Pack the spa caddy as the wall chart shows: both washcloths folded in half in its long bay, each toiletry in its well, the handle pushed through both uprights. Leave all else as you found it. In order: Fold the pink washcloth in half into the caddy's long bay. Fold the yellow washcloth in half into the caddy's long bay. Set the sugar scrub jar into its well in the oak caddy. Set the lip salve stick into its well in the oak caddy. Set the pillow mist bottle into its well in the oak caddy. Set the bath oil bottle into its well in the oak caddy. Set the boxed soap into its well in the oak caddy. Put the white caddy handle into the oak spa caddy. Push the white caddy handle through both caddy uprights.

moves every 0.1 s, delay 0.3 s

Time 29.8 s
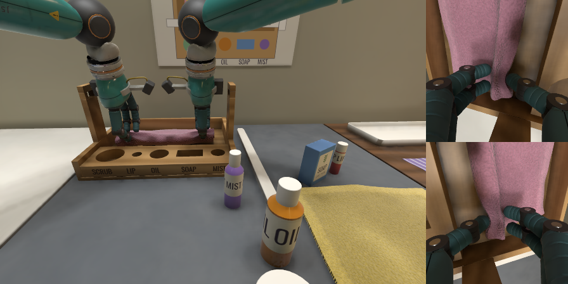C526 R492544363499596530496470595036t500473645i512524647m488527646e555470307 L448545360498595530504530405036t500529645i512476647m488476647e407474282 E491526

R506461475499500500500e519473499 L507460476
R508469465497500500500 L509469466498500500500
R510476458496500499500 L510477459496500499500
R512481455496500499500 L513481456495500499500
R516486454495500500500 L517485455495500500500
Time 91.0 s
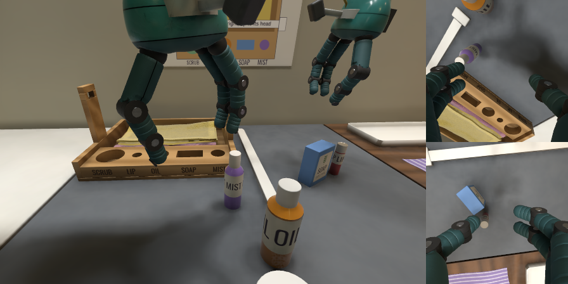C526 R555520337485599506501494600041t500470645i512528646m488528647e617456280 L497522294508599507420510441079t500549646i512453647m488452647e418462287 E491526

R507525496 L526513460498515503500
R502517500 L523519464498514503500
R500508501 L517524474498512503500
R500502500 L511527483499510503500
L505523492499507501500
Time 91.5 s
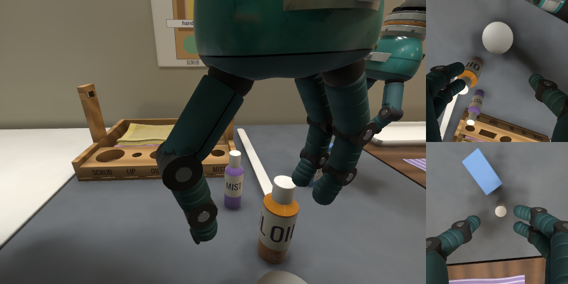C526 R563534332483599500501500600041t500470645i512528646m488528647e621460276 L511527272503600502406503466079t500549646i512453647m488452647e437465290 E491526

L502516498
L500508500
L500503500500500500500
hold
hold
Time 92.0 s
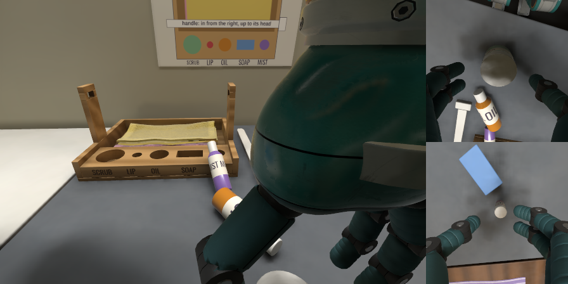C526 R563534332483599500501500600041t500470645i512528646m488528647e621460276 L514537267500600500403500476079t500549646i512453647m488452647e443471290 E491526

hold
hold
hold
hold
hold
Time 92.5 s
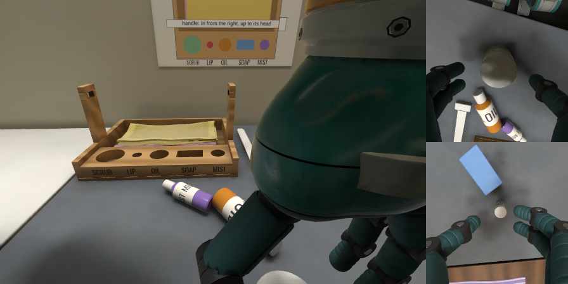C526 R563534332483599500501500600041t500470645i512528646m488528647e621460276 L514537267500600500403500476079t500549646i512453647m488452647e443471290 E491526

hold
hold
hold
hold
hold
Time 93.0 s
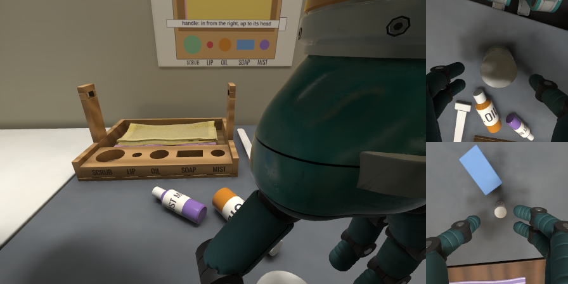C526 R563534332483599501501500600041t500470645i512528646m488528647e621460276 L514537267500600500403500476079t500549646i512453647m488452647e443471290 E491526

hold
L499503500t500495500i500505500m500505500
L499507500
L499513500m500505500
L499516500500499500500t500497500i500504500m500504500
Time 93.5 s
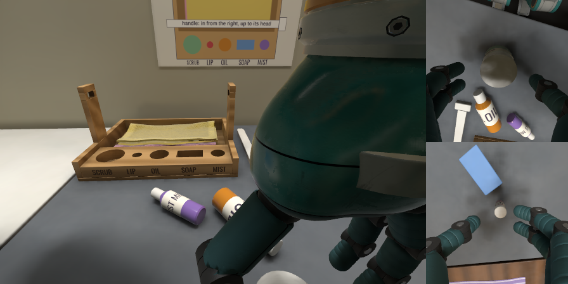C526 R563534332483599501501500600041t500470645i512528646m488528647e621460276 L514538267500600500403500476078t500548646i512453647m488453647e443471290 E491526

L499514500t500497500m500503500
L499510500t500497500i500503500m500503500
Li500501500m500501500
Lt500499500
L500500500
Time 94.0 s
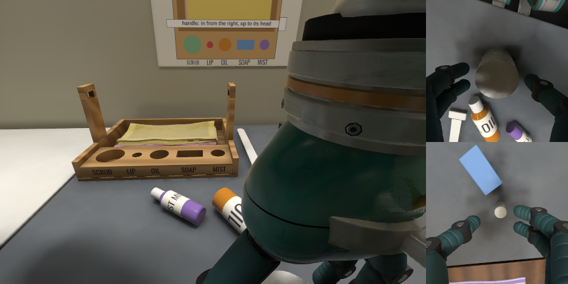C526 R563534332483599500501500600041t500470645i512528646m488528647e621460276 L513544267500600500403500475066t500542646i512459647m488459647e442475289 E491526

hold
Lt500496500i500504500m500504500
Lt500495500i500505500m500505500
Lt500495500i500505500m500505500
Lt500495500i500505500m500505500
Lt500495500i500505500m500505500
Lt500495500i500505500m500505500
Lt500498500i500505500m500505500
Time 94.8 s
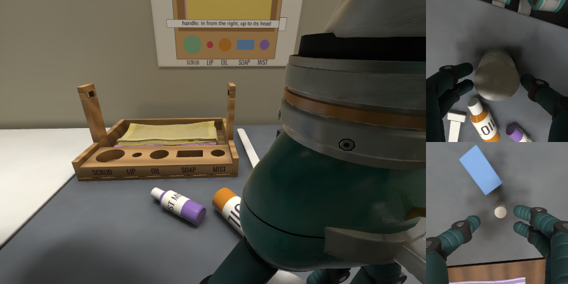C526 R563534332483599501501500600041t500470645i512528646m488528647e621460276 L513545267500600500403500475056t500537646i512464647m488464647e442475289 E491526

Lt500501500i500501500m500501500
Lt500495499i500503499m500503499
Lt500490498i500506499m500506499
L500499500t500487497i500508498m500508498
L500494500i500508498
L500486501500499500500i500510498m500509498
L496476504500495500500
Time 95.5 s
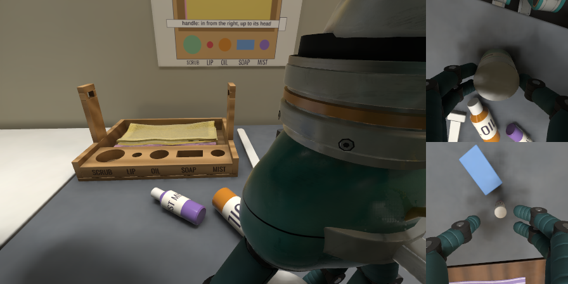C526 R563534332483599500501500600041t500470645i512528646m488528647e621460276 L513545267500600500403500475047t500532645i512468647m488468647e442475289 E491526

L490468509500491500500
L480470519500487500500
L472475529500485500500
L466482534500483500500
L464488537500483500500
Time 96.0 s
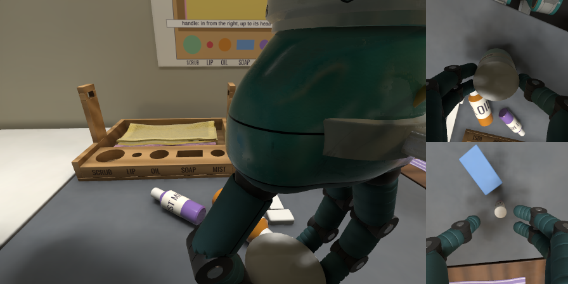C526 R563534332483599501501500600041t500470645i512528646m488528647e621460276 L509532272500600500407500463047t500532645i512469647m488468646e436468290 E491526

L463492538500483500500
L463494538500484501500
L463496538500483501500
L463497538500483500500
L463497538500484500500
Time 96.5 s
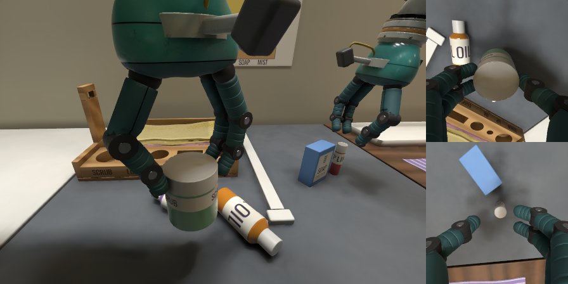C526 R563534332483599501501500600041t500470645i512528646m488528647e621460276 L490526292500600500423500436047t500532645i512469647m488468646e415463286 E491526

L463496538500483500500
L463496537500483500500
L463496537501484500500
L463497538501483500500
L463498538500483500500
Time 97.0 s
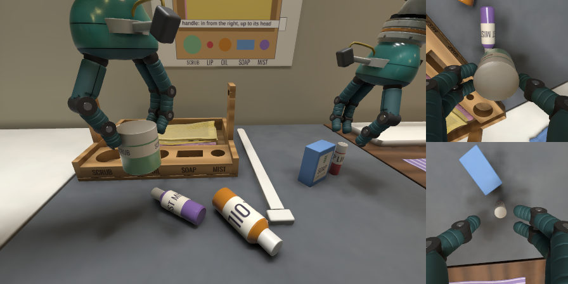C526 R563534332483599501501500600041t500470645i512528646m488528647e621460276 L469524313500600499448500415047t500532645i512469647m488469646e402462280 E491526

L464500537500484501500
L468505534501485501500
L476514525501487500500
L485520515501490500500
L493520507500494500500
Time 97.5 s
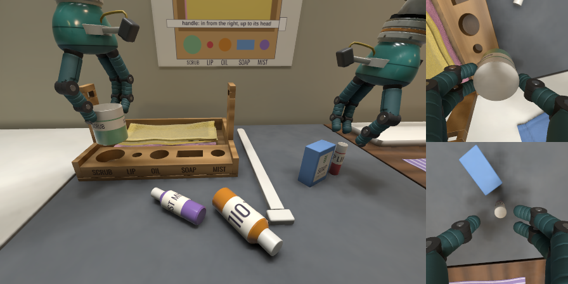C526 R563534332483599501501500600041t500470645i512528646m488528647e621460276 L450524334500600500476500403047t500532645i512469647m488469646e399463278 E491526

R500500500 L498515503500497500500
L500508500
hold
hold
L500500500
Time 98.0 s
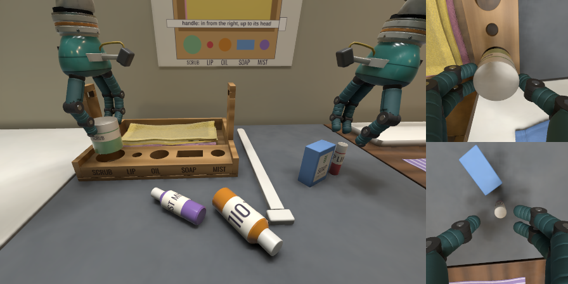C526 R563534332483599500501500600041t500470645i512528646m488528647e621460276 L446533338500600500487500401047t500532645i512469647m488469646e400468279 E491526

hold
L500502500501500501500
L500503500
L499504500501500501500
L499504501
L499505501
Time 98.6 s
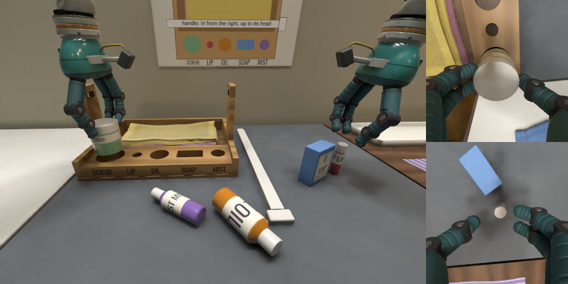C526 R563534332483599500501500600041t500470645i512528646m488528647e621460276 L446534338499600501487501401047t500532645i512469647m488469646e400468279 E491526

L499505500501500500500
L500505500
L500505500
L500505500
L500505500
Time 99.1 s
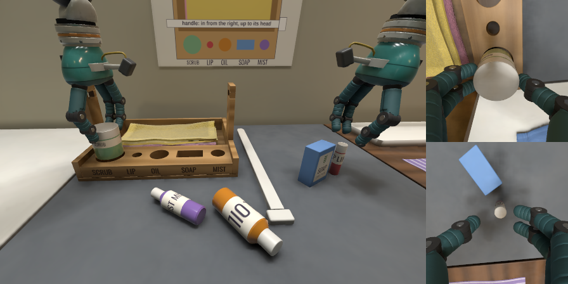C526 R563534332483599500501500600041t500470645i512528646m488528647e621460276 L445537338498600502487502401047t500532645i512469647m488469646e400469279 E491526

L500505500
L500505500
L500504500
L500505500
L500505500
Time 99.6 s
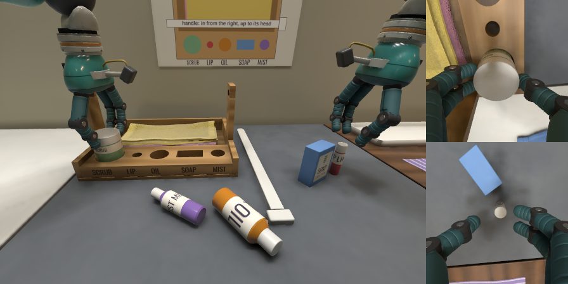C526 R563534332483599500501500600041t500470645i512528646m488528647e621460276 L445540338499600502487502401047t500532645i512469647m488469646e400471279 E491526

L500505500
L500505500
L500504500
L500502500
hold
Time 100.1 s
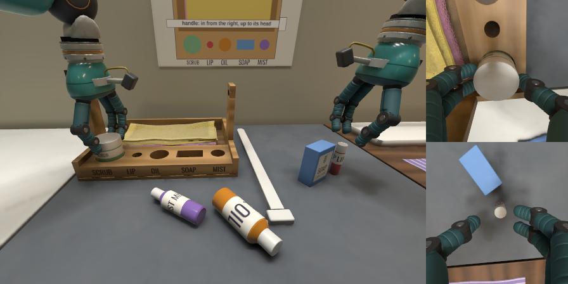C526 R563534332483599500501500600041t500470645i512528646m488528647e621460276 L445542338499600502487502401047t500532645i512469647m488469646e400472279 E491526

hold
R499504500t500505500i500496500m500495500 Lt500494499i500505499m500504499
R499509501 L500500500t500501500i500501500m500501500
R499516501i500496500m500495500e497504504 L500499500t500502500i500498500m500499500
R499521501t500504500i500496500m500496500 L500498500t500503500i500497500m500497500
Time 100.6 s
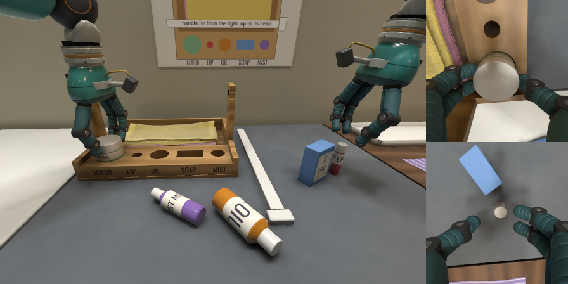C526 R563535332483599501501500600040t500471645i512528646m488528647e621461276 L445543338499600502487502401047t500532645i512469647m488468646e400472279 E491526

R499518501500501500500t500502500i500499500m500498500 L500494500t500503500i500496500m500496500
R500513500t500506498i500496499m500495499 L500487500t500507500i500492500m500492500
R500506500500500500500t500501500i500499500m500499500 L501477496500499500500
Rt500505499i500496499m500496499 L501469490499498500500
Rt500499500i500501500m500500501 L498467480499497500500
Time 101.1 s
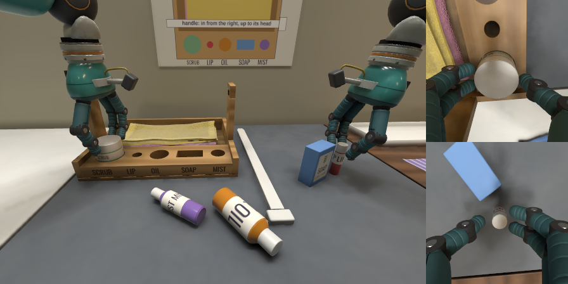C526 R563544332483599500502500600028t500478645i512523646m488522646e620464278 L445540338499600502486502401056t500537645i512464647m488464646e400471279 E491526

Rt500503499i500498499m500497499 L491471470500496500500e476479484
Rt500497501i500500501m500502500 L479475466500496500500
Rt500498501i500500501m500502500 L468478468499496500500
L460479474499496499500
L455480480499496499500
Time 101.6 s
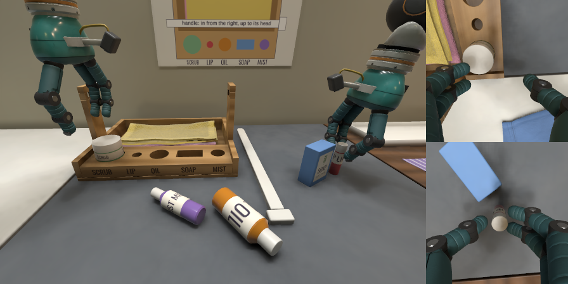C526 R563544332483599500502500600022t500480644i512521646m488519646e620464278 L441524326498600502492502400065t500541645i512459647m488459646e389461271 E491526

L453480485499496500500
L453480488498496500500
L455481491499496500500
L459484494499496500500
L470489496
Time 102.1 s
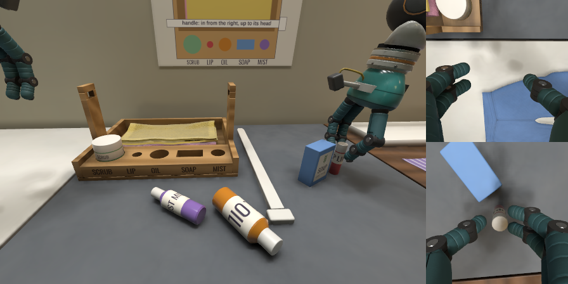C526 R563544332483599500502500600026t500478645i512521647m488521646e620464278 L417513316499600501500501400065t500541645i512459647m488459646e374454254 E491526

L482495497500499500500
L492498498500499500500
hold
hold
hold
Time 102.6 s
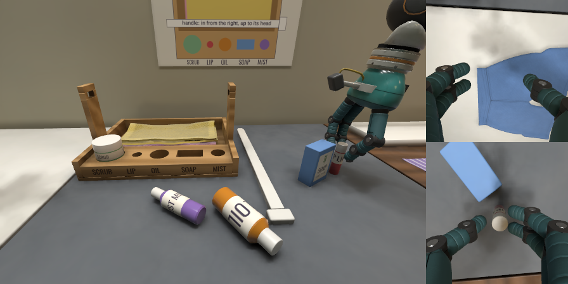C526 R563544332483599500502500600026t500478645i512521647m488521646e620464278 L403508314500600500504500400065t500541645i512459647m488459646e370452246 E491526

Rt500504500i500495500m500496500 L500500500
hold
Rt500504500i500495500m500496500
Rt500504500i500495500m500496500
Rt500504500i500495500m500496500
Rt500504500i500495500m500496500
Rt500504500i500498500m500496500
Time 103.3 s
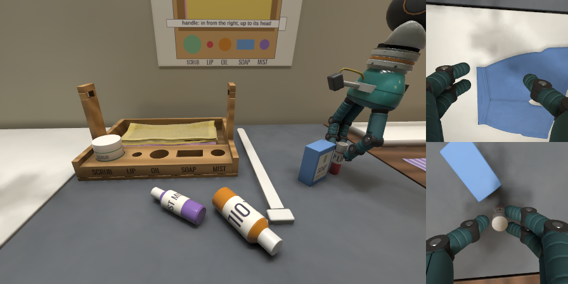C526 R563544332483599500502500600018t500482645i512516647m488517646e620464278 L403508314500600500505500400065t500541645i512459647m488459646e370452246 E491526

Rt500499500i500500499m500496500
Ri500500499m500496500
Rm500495500
Rt500502500i500499500m500499500
Rt500507498i500496499m500498499
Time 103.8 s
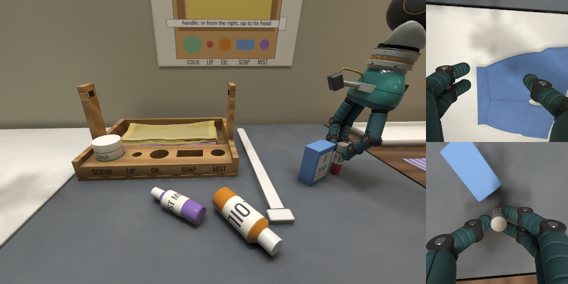C526 R563544332483599500502500600012t500485646i512514647m488512647e620464278 L403508314500600500505500400065t500541645i512459647m488459646e370452246 E491526

Rm500499499
Rm500497499
R500497500t500506498i500495498m500496498
R500491500i500494498m500495498
R500480501
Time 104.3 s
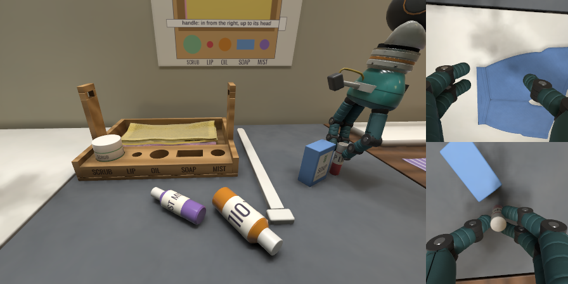C526 R563544332483599500502500600010t500486645i512514647m488511647e620464278 L403508314500600500505500400065t500541645i512459647m488459646e370452246 E491526

R501469503t500507497i500493498
R497461506
R489459510500499500500
R478464511e486489514
R466470510
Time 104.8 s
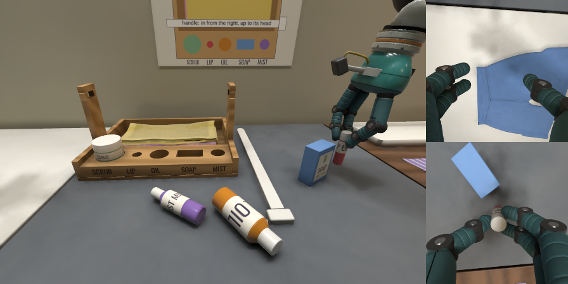C526 R563533333483599501502500600009t500486645i512513646m488510646e620459277 L403508314500600500505500400065t500541645i512459647m488459646e370452246 E491526

R457476507500499500500
R452484505
R450488504
R449491502
R448493500500499500500
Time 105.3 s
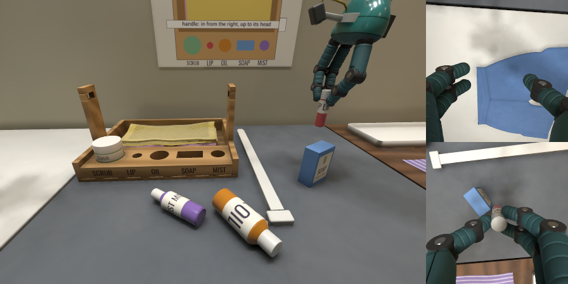C526 R546517338483599500500500600008t500486645i512513647m488510646e609457288 L403509314500600500505500400065t500541645i512459647m488459646e370452246 E491526

R449496500e463499521
R449498499e462498519
R448499499500499501500e460500517
R448500499
R449501498
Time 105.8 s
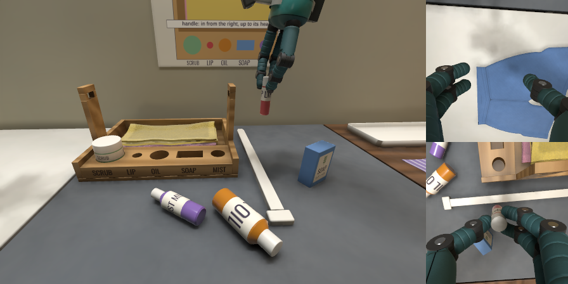C526 R518513339484599500499500600008t500486645i512513647m488510646e590458300 L403508314499600500505500400065t500541645i512459647m488459646e370452246 E491526

R449504498500499500500
R449505499
R449508498
R450510498e451503501
R451514499501499500500e452504497
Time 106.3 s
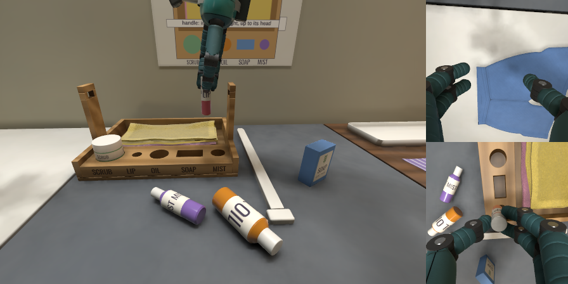C526 R490514338483599499497501600008t500486645i512513647m488510646e565459307 L403508314499600500505500400065t500541645i512459647m488459646e370452246 E491526

R453519499
R462525499t500508497i500491496m500494497
R474528500t500509497m500493497
R486527500t500508498i500492497m500494498
R494520500500499501500t500506498i500494498m500496499
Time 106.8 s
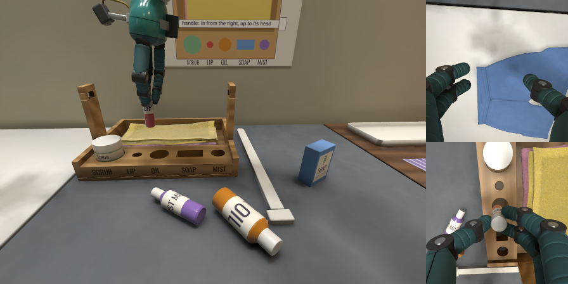C526 R463522337484599499496501600008t500486645i512513647m488510646e539464305 L403508314499600500505500400065t500541645i512459647m488459646e370452246 E491526

R499512501
hold
hold
hold
R500501500
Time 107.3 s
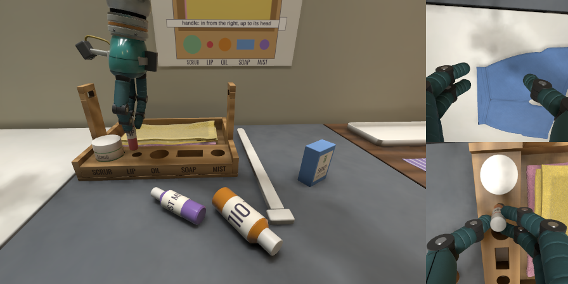C526 R458532337483599499495501600008t500486646i512513646m488510646e534469303 L403508314500600500505500400065t500541645i512459647m488459646e370452246 E491526

R501503500500500499500
R501505501
R500505501500500499500
R500505501
R500504501500500499500
R500505500
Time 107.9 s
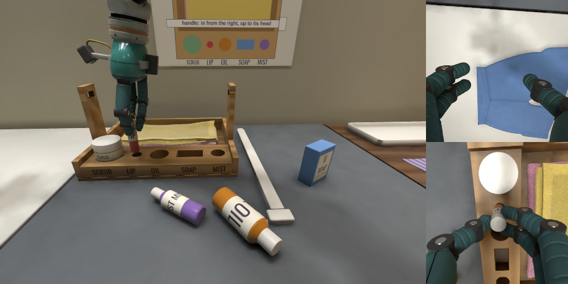C526 R458534337484599499495500600008t500486646i512513646m488510646e533470303 L403508314500600500505500400065t500541645i512459647m488459646e370452246 E491526

R500505500
R501505500
R500505500
R500505501
R500505500
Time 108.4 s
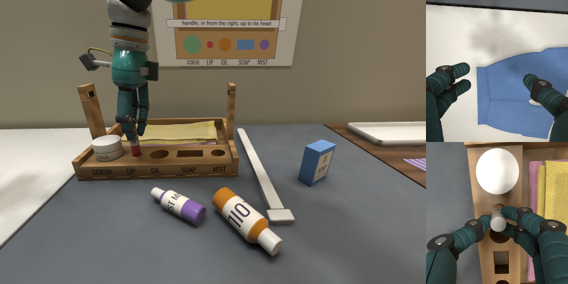C526 R458537338485599499495501600008t500486646i512513646m488510646e533472303 L403508314500600500505500400065t500541645i512459647m488459646e370452246 E491526

R500505500
R500505500
R500505500
R500505500
R500505500
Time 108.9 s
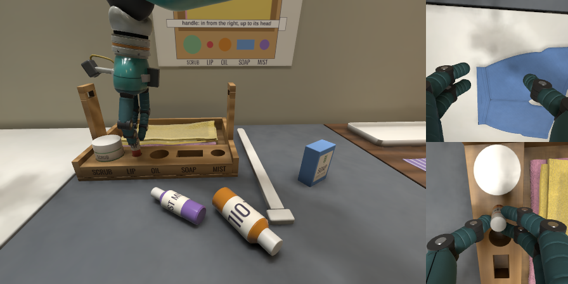C526 R458539338485599499495501600008t500486646i512513646m488510646e532473303 L403508314500600500505500400065t500541645i512459647m488459646e370452246 E491526

R500505500
R500504500
hold
hold
R500500500t500504499i500496499m500498499
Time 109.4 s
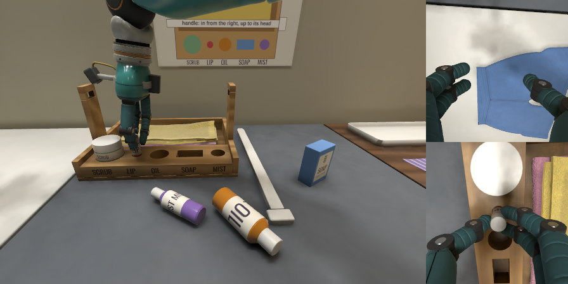C526 R458542338485599499495501600008t500486646i512513646m488510646e532475302 L403508314500600500505500400065t500541645i512459647m488459646e370452246 E491526

R500499500t500500501i500499500m500499500
Rt500498500i500502500m500502500
R500498500t500497500i500503500m500503500
R500494500t500496499i500504500m500504500
R500488500t500493500i500508500m500510500e501490501
R500484499500495500500t500485500i500515500m500517500
R501483499500489501500t500484500i500516500m500519500
